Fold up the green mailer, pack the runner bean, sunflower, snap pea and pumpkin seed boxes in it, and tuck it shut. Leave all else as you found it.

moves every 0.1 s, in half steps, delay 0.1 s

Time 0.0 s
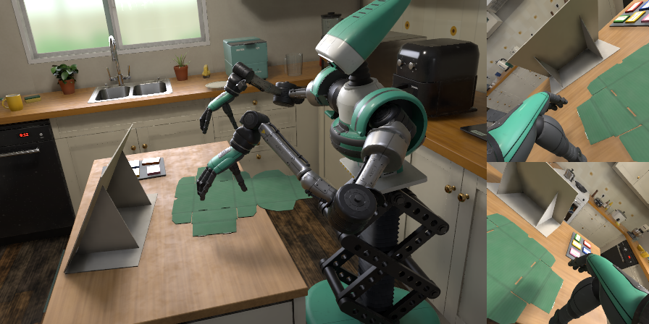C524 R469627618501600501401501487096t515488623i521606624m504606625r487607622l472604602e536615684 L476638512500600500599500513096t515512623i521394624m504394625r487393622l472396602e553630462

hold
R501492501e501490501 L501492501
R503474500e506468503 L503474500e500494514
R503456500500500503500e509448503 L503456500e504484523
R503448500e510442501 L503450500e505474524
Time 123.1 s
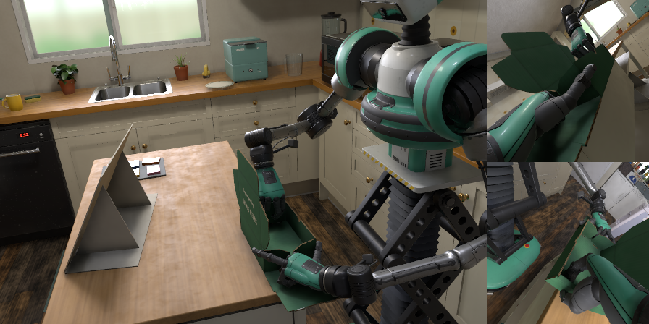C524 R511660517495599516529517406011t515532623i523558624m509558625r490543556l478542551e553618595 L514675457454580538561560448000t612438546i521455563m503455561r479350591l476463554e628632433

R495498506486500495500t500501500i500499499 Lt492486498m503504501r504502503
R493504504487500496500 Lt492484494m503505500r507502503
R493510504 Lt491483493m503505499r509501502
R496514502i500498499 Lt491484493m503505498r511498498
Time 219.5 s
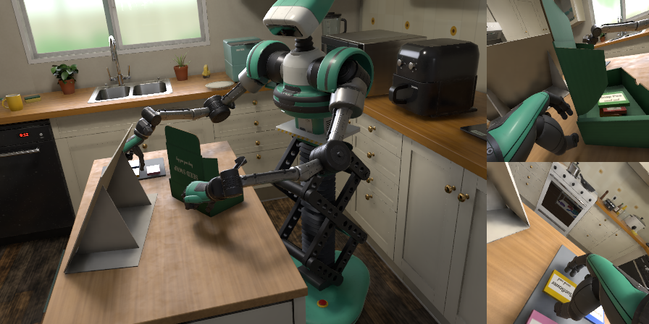C524 R379665623500600500403500476055t515513625i524583626m506582625r490540565l479539559e462627689 L456658530488588545588530465034t515478624i523429625m507429625r490460566l479461560e554628535

hold
R501506501t500497500
R501506501
Rt500496500
Rt500501500i500498499m500497500
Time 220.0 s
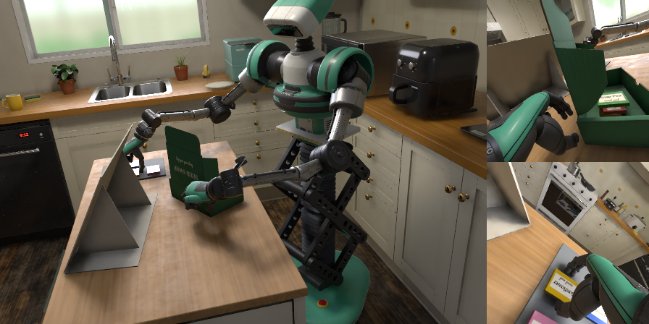C524 R379665623500600500403500476057t515512624i524583626m506584625r490540566l478539560e462627688 L456658530488588545588530465034t515478624i523429625m507429625r490460566l479461560e554628535

R501502501t500504500i500492499m500492500
R501498501t500505500i500494500m500490500
R501498501500500500500i500495500m500495500
Rt500499500i500496500m500501500
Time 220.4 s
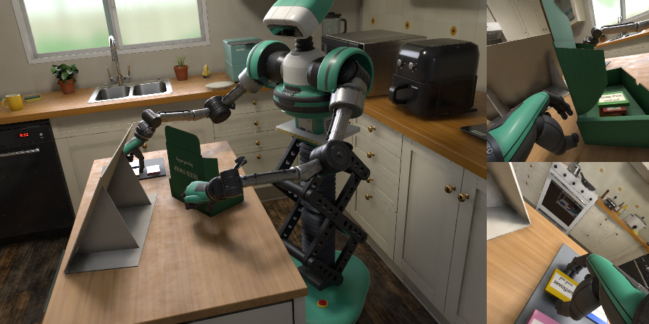C524 R379665623500600500403500476048t515514624i524577625m506577625r490540566l478539560e462627689 L456658530488588545588530465034t515478624i523429625m507429625r490460566l479461560e554629535

R500498500t500504500i500499500m500499499r500500499l501500499
Rt500509499i500498500m500496499r500500497l501500498
Rt501513499i499497500m500494499l501500497
Ri499495500r500500497
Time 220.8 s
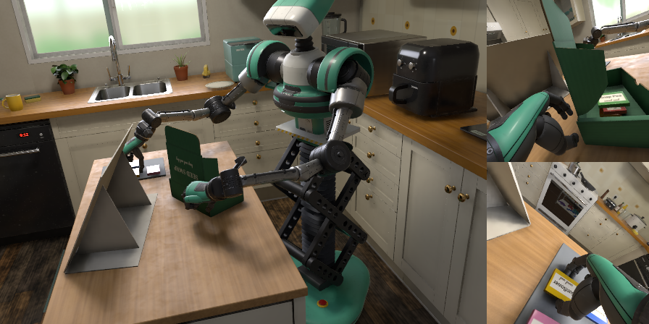C524 R379665623500600500403500476046t515516624i524577625m506577625r490540564l479539558e462627689 L456658530488588545588530465034t515478624i523429625m507429625r490460566l479461560e554628535

Rt501511499i499493499m500493499r500500497l501500497
Rr500500497
Rr500500497l500500498
Rt500512498r500500497l500500498
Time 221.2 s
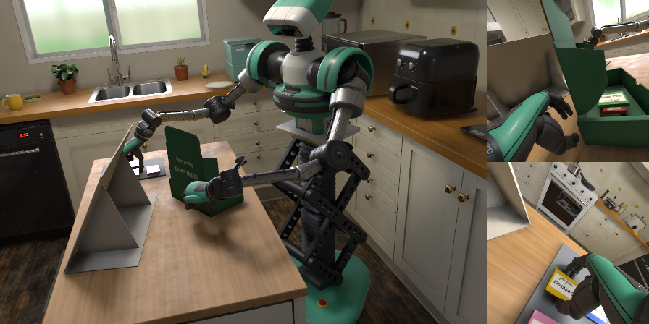C524 R379665623500600500403500476045t515516624i523576625m506576625r490540561l479540555e462627689 L456658530488588545588530465034t515478624i523429625m507429625r490460566l479461560e554628535

hold
Rr500501497l500501498
R500496500
R503476500
R510452498t501512499r499501499l500501498
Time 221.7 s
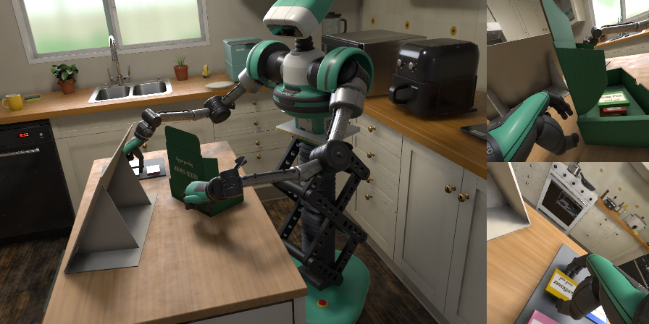C524 R379663623500600500403500476045t515516624i523576625m506576625r490541557l479540553e462627689 L456658530488588545588530465034t515478624i523429625m507429625r490460566l479461560e554628535

R535436495
R565432489500496500500
R590450486500492500500i500495499r500502499
R603470484501490499500e515506533
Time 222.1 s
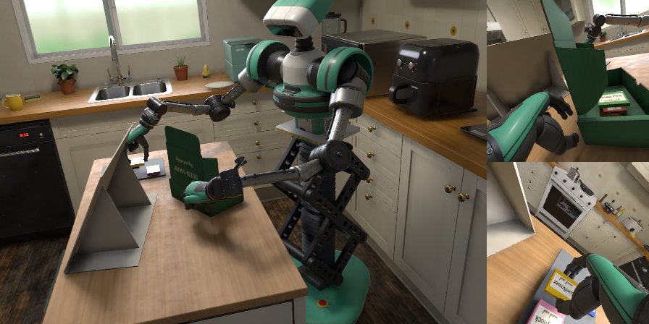C524 R391650620499600500404499474045t515516624i523576625m506576625r490542556l478541551e463627693 L456658530488588545588530465034t515478624i523429625m507429625r490460566l479461560e554628535

R608482481501488499500
R608484481500486497500
R610486480500486497500
R610484480501486499500
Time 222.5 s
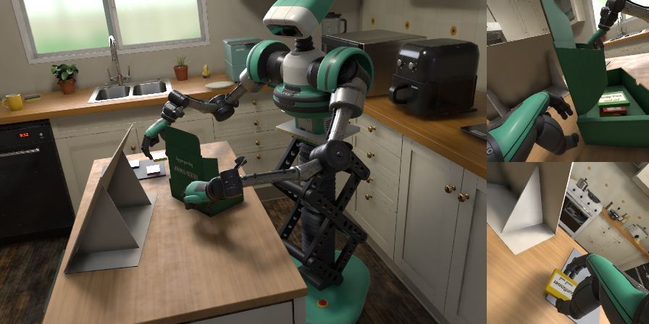C524 R414647616499600500406499465045t515516624i524576625m506576625r490543556l478541551e467629699 L456658530488588545588530465034t515478624i523429625m507429625r490460566l479461560e554628535

R608486475501486499500
R607486468500486497500
R602490456500486497500
R596492445501486499500
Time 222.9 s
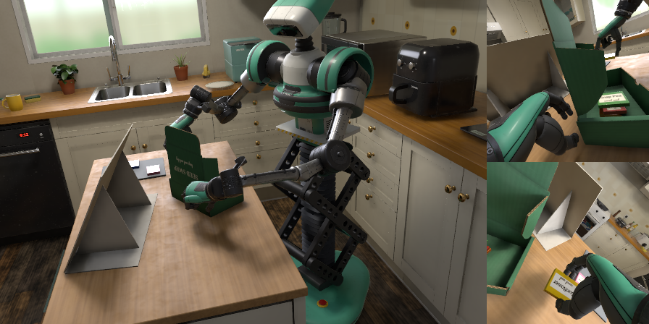C524 R437644609500600500411500455045t515516624i524576625m506576625r490543556l478541551e469632696 L456658530488588545588530464034t515478624i523429625m507429625r490460566l479461560e554628535

R587496434500486500500
R580498424500484500500
R574500418500484500500
R568502413499484499500
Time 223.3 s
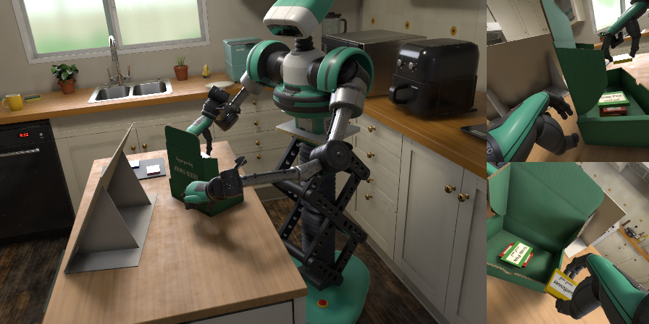C524 R454643593499600500416499446045t515516624i524576625m506576625r490543556l478541551e470636680 L456658530488588545588530464034t515478624i523429625m507429625r490460566l479461560e554628535

R549506406499484499500e503500418
R529512401500484500500e500492421
R504520399500484500500
R486530407499484499500
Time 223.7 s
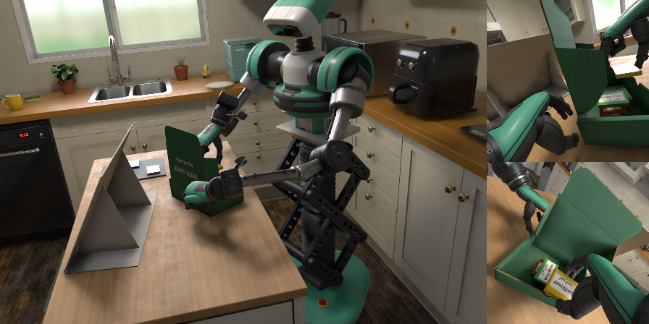C524 R461646572500600501423500436045t515516624i524576625m506576625r490543556l478541551e470635663 L456658530488588545588530464034t515478624i523429625m507429625r490460566l479461560e554629535

R484546438499490499500
R491556475
R496546496
R497528503
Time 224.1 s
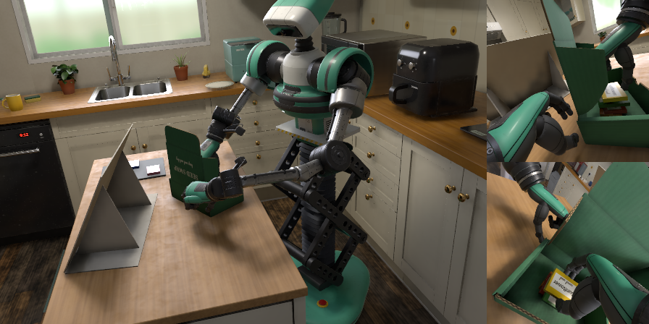C524 R459656563500600501426501433045t515516624i524576625m506576625r490543556l478541551e472636660 L456658530488588545588530465034t515478624i523429625m507429625r490460566l479461560e554629535

R499516501
hold
R500502500
R500502500
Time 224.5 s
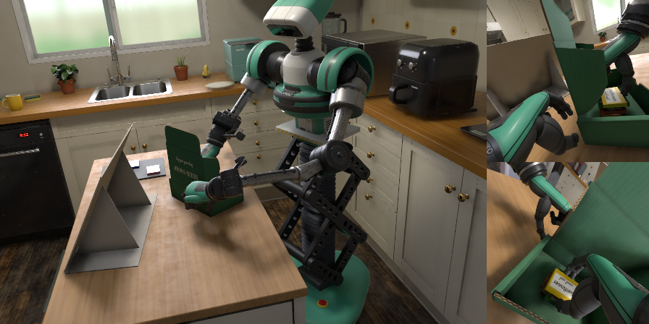C524 R459658563500600500426500433045t515516624i524576625m506576625r490543556l478541551e473637661 L456658530488588545588530465034t515478624i523429625m507429625r490460566l479461560e554628535

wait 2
Rt501506499i500498500m500497499
Rt500499500i500499500m500499500
Ri500501500m500501500
Rt500499500i500502500m500502500
Rt500499500i500503500m500503500
Rt500498500i500503500m500503500
Rt500497500i500503500m500505500
hold
Rm500504501
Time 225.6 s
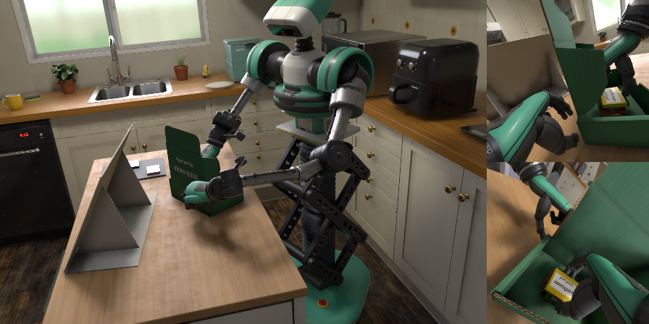C524 R459659563500600500426500433053t515512624i524580625m506580625r490543556l478541551e473637661 L456658530488588545588530465034t515478624i523429625m507429625r490460566l479461560e554629535

Rm500503501
R500484500
R500456503499498501500
R502426504496498504500r500499502l500499501
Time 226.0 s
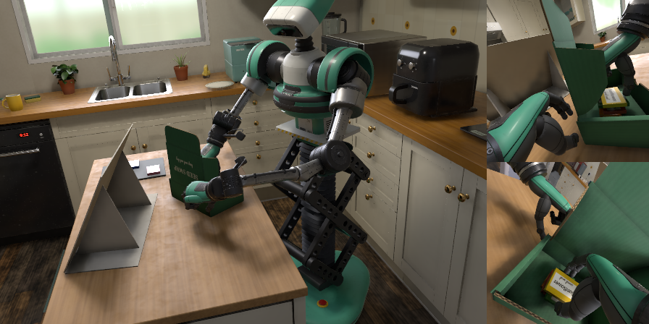C524 R459656563500600500426500433056t515511624i524581625m507583626r490543556l478541551e472636660 L456658530488588545588530465034t515478624i523429625m507429625r490460566l479461560e554629535

R503406508492500509500t500501500i500501500m500499500r500499504l500499503e480476489
R506396511489500512500r500497505l501498506 L504498501
R507392513486500515500r500499506 L509498503500496500500
R511394502488500513500 L513500504500494500500
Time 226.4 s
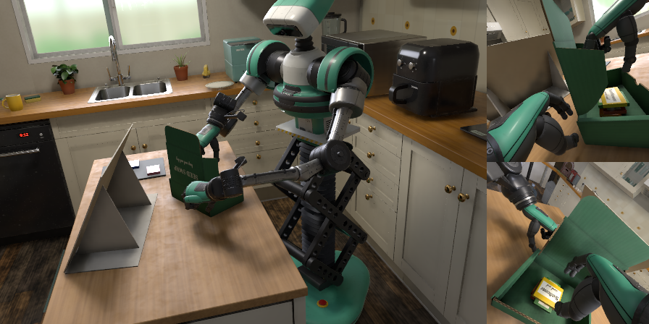C524 R459636565493599493427490433056t515511624i524581625m506583626r490541560l478540555e468631658 L456658530488588545588531465034t515478624i523429625m507429625r490460566l479461560e556629535

R518396487492500509500r500501503l500500502e473452456 L514498505500494500500
R522400474495500506500r500500502l500500502e460424449 L514498502500496500500
R523402467r500500502e456402448 L514500502500496500500
R516406457l500500502e463390449 L513500504500494500500
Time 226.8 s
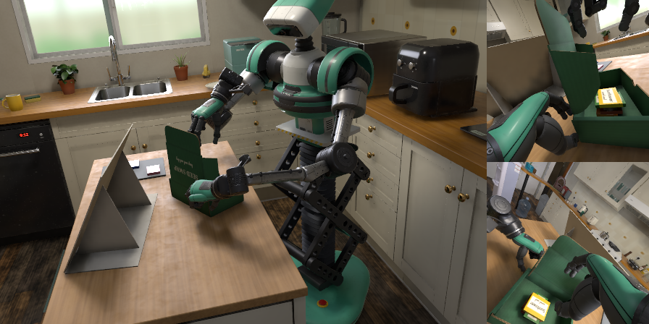C524 R462614561486598487428481434056t515511624i524582625m506582626r490541564l478539558e460616648 L459658530486588545590530468034t515478624i523429625m507429625r490460566l479461560e561631535

R504412449503498497500r500499501e472384451 L514500505500494500500
R484434444507498493500e482392461 L511498502
R459468442512500487500e491412475 L506500503500498500500
R452488449512500487500e499434480
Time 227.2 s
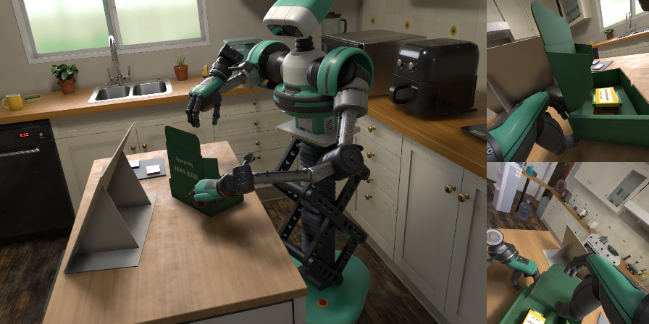C524 R461598550489599491427486433056t515511624i524582625m506582626r490540566l478539560e456593639 L462658531484588544591531471034t515478624i523428625m507429625r490460566l479461560e564633535

R464498469507500490500e502460486
R481500485503500494500e500480497 L500500500
R493500493e497486503
R497500497e497490503
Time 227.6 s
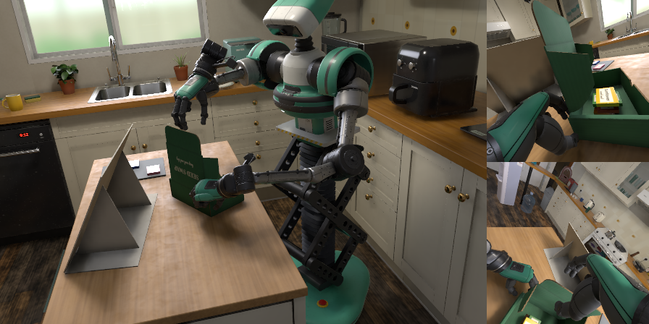C524 R455597544496600497426495433056t515511624i524582625m506582626r490540566l478539560e456587637 L461658531484588544591530472034t515478624i523429625m507429625r490460566l479461560e564633535

hold
hold
hold
hold
R493520499501498499500t500506500i500494500m500494499
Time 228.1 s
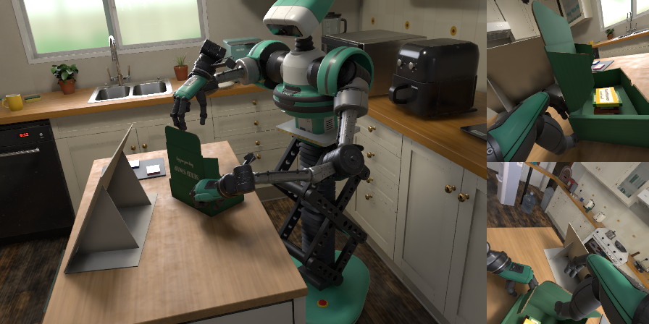C524 R454597544496600496426495433056t515511624i524582625m506582626r490540566l478539560e456586637 L461658531484588544591530472034t515478624i523429625m507429625r490460566l479461560e564633536

R487540496503498497500t500511500i500489500m500488499
R490552496503498497500t500512500i500488500m500488500
R496550499t500507500i500494500m500493500
R500532500501500499500t500504499m500499500l501500499
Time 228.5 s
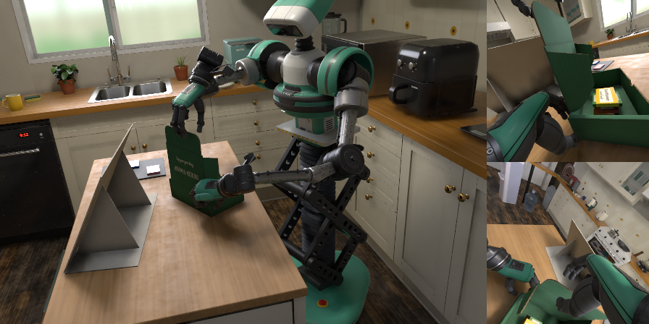C524 R453606543498600498427497432034t515522625i524571625m506571625r490540566l478539560e456591639 L461658531484588544591530472034t515478624i523429625m507429625r490460566l479461560e564633536

Rt500500499i500499500m500498500l501500500
Rt500499500i499500500m500499500
Rt500503500i499498500m500497500l500500499
Rt500501501i500498500l500500501
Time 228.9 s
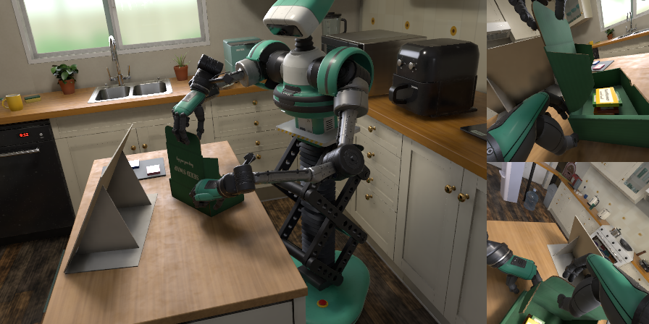C524 R453608543498600498427498432032t515523624i523570625m506569625r490540566l479539559e456592639 L461658531484588544591531472034t515478624i523429625m507429625r490460566l479461560e564633536

Rt500501500i500499500l500500501
Rt500506499i500497500m500496499r500501499l500500499
Rt500502500i500499500m500498500r500500501l500500499 L504498498
Rt500504500i500496500m500495500l500500499 L508498497
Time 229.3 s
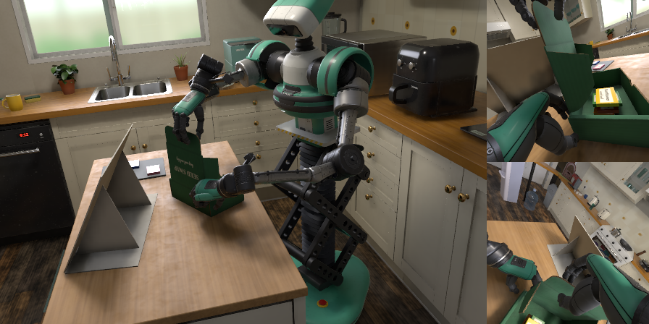C524 R453608543498600498427498432023t515528624i523567625m506565625r490540565l479539559e456592639 L462658531484588544591530472034t515478624i523429625m507429625r490460566l479461560e564633535

Rt500502500i500496500r500500501l500500501
Rt500504500i500496500m500496500
Ri500496500m500495500 L500498500
Rt500503500i500496500
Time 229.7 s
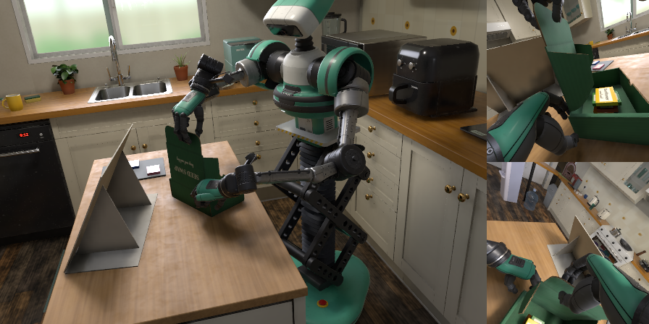C524 R453608543498600498427498432016t515531624i523563625m506561625r490540566l478539560e456592639 L462658531484588544591530472034t515478624i523428625m507429625r490460566l479461560e565633535

Rt500503500i500496500m500495500
Rt500503500i500496500m500495500
Rt500504500i500495500m500495500
Rt500504500i500495500m500495500
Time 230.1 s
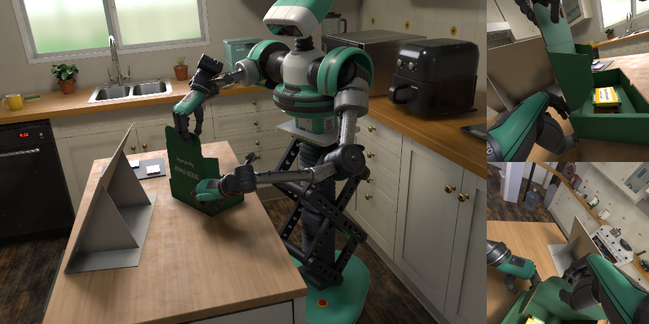C524 R453608543498600498427498432007t515534624i523558625m506555625r490540566l478539560e456592639 L462658531484588544591530472034t515478624i523429625m507429625r490460566l479461560e565633535

Rt500504500i500495500m500495500
R501500501497500503500t500504500i500495500
R507502510489500512500t500501500m500499500
R516506518479500522500t501513495i499494497m499493496r500500498l500500498
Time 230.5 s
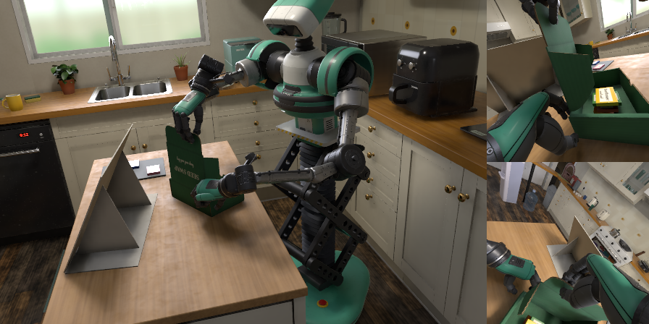C524 R453608544495600495427492432001t515537625i524552626m507552626r490540566l478539560e455593641 L462658531484588544591531472034t515478624i523429625m507429625r490460566l479461560e565633535

R520508519474502528500t503526488i497489494m498487492r500500497l501500497
R520508519473502529500t504533483i496486492m498484490e484520540
R519508518474500528500t504530484r500500497l501501497
R516510515474500528500t504530485i497485493m496483490r500500497
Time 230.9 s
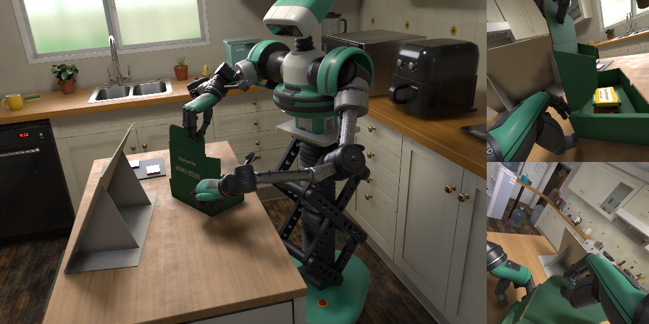C524 R456609547474593476431464436000t515540623i521552624m507552625r490540563l479539557e452598649 L462658531484588544591531472034t515478624i523429625m507429625r490460566l479461560e565633535

R515512514474500528500i499484493l500500498
R513514515474500528500m498482489r500500497l500500498
R513520515474500528500
R512524514473500529500t505529486i502483492r500500497l500501498
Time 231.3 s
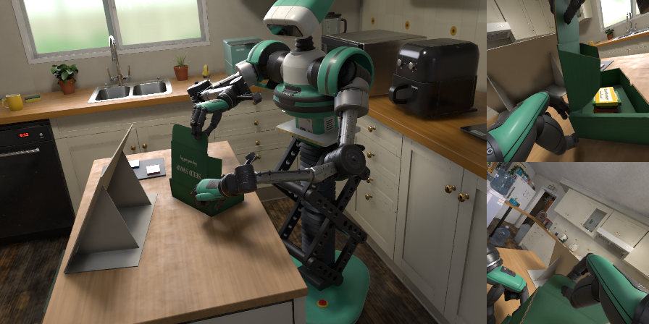C524 R459610549455579458442439446000t514541623i517553625m506552625r490540560l479540554e451603655 L462657531484588544591531472034t515478624i523429625m507429625r490460566l479461560e565633535

R510528512473500526500e502524521
R509534511473502526500e503524517
R507540507474502528500t503527486i496483492m498480488r499501498l500501498
R507546504477500528500t503528485i495484492m498481489 Li501500500
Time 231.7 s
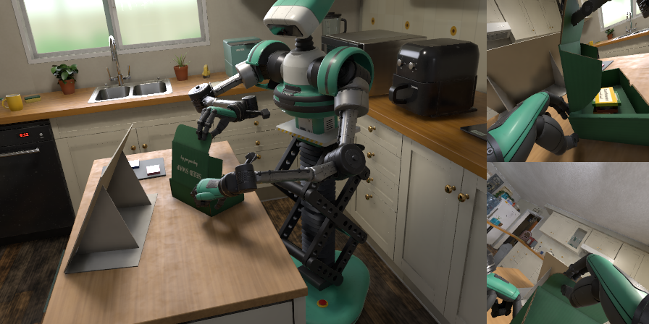C524 R461612552440557444458418462000t516542622i526553625m506553626r490540558l479541552e452608659 L463657531484588544591531472034t515478624i523429625m507429625r490460566l479461560e565633535

R504550501477500528500
R500550497475500526500r500502499
R498544496478500523500e513520493
R498538496482500522500t503530484i493486493m497482490
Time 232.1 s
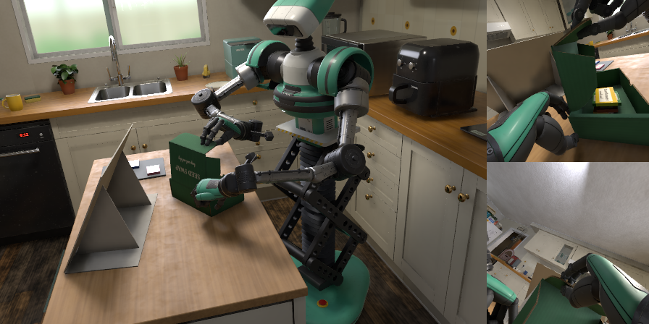C524 R462619552431533436475406478000t516540623i527552625m507553626r490542556l478542551e455613659 L462657531484588544591530472034t515478624i524429625m507429625r490460566l479461560e565633535

R500528497489500514500
R501522496496498507500
R500518494499498501500
hold
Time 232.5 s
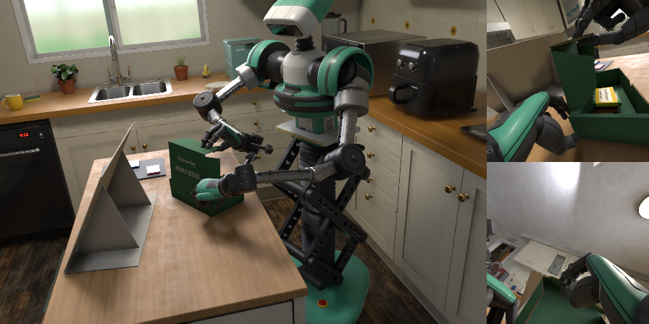C524 R462620553428521433484402486000t517540623i527553625m508554626r490542556l478542551e456615658 L462657531484588544591530472034t515478624i524429625m507429625r490460566l479461560e565633535

R500514494504500498500
R500514494504500498500
hold
Ri493487494r500501500
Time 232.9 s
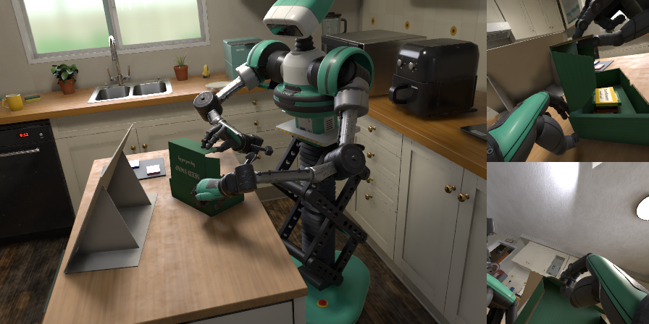C524 R462621552428520434485402487000t516540623i527553625m508554626r490542556l478542551e456615658 L462657531484588544591530472034t515478624i524429625m507429625r490460566l479461560e565633535

R500514497t502524489i495489496m497485493
R506520505506496497500t501508497i499496499m499495498r500500499 L503496500
R510526512507494496500t500499500i502500500m499500500r500499500 L504492504500498500500
R507528510507496493500t500499500i501500499m499500499 L503488506497498500500
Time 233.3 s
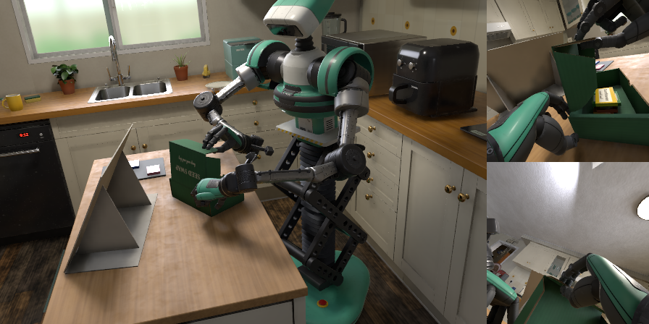C524 R464622554430522432484402485002t517539624i527555626m508557627r490543556l478542551e456616659 L463657531484589544591530472034t515478624i524428625m507429625r490460566l479461560e566633535

R501528501507500493500t500498500i500500499m499500499 L500482506494498500500i500501500
R501526501510500493500t500499499i500499498m500498498 L497478506494498500500
R506524505512498490500t500496500i499503499m499501498r500500501l500499501 L499478507496498499500
R513528512514496488500t499489500i498509499m499506497r500499502l501497503e496500513 L502476510493496499500i500502500
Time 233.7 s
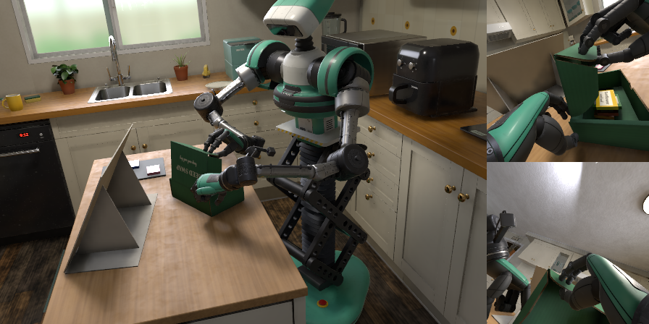C524 R465626555432529433479404480014t516534624i529560626m509565628r490542556l478541551e456617661 L463653532483590540592529473034t515478624i523428625m507429625r490460566l479461560e567633534

R520532519512496490500t499482500i496514499m499510496r500499506l500498505e498502514 L503476511490496499500
R522534523512496490500t499483500i496516498m498509495r500499504e498504517 L505478513487496499500i501502500
R522534526512494490500t500492500i494513498m497506496l500500503 L506480517486494498500
R522534526512494490500t500499500i495508499r500500502 L508482518486494498500
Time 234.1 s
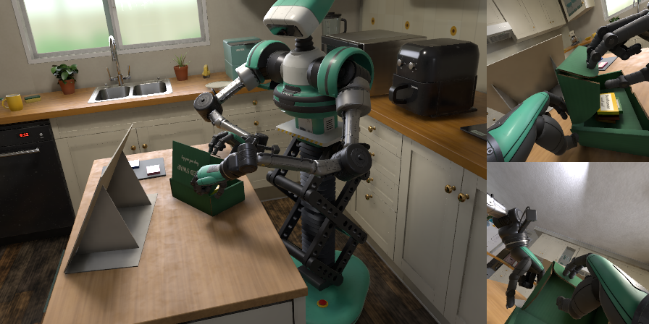C524 R470633560437539433473408472047t515517624i524578624m507581623r490541561l478539556e456618665 L464649534483594531593525474034t515478624i524429626m507429625r490460566l479461560e570632533

R521534525512496490500t500502500i497502500m498497499l501500502 L508484518486494498500
R519536521512496490500i501496501m499494500r500500502 L509488517487496496500
R515538517512496490500i503494502m499491501r500500502 L509490517491496495500
R509538511512496490500i501493501m500489501r500500502l500500502 L509494517493498493500
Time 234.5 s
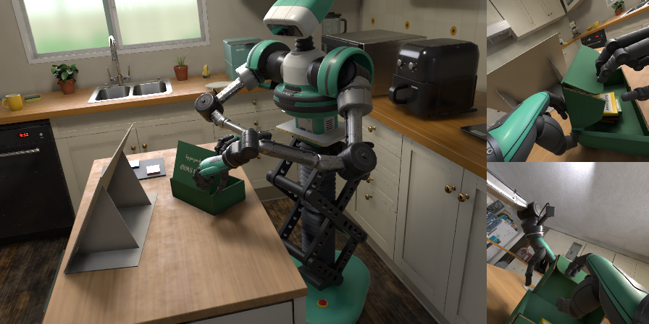C524 R475639565441547434469412465047t515519624i522579624m505582623r490541563l479539558e456619669 L465645537484596521595521476034t515478624i523427626m507429625r490460566l479461560e573631532

R503536506512496490500i501493501m500489501r500500502 L507498513493498493500
R497528500510498493500i501496501m500492502r500500502 L505502510494500495500
R496518499507498496500i502499501m500495502e496494502 L503502508i501506499
R496510499506500497500i502503501m501498502 Li501507498
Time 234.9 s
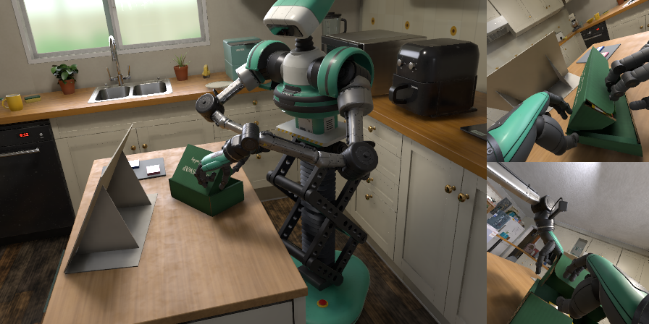C524 R477644567445553435466415460035t515519624i523568625m505570624r490541566l479539559e456620670 L466645539486598517596517477035t515478624i523425626m507429625r490460566l479461560e573631531

Ri502505501m501501502
Ri501506501m501503502 Li501507498
Ri501507501m501505502 Li501508499
R494506495i501508501m501506502
R494508497501498499500i500509501m501507503 L503506506497500497500i501508499
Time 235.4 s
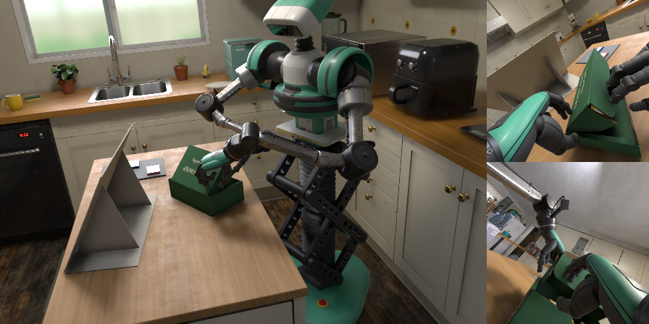C524 R477644567445554436465416459036t515519624i524570625m506569624r490541566l479539559e456620670 L466644539486598517596518477035t515478624i524427625m507429625r490460566l479461560e573631531

R497510500501496499500m501507503 L503506508496498496500i501508499
R500516500503496497500i500508501m501507503 L505508510494498495500i501509499
R500524500506498497500m501507502 L506512511494500492500
R499528499507500496500m501507502 L509514511493500490500
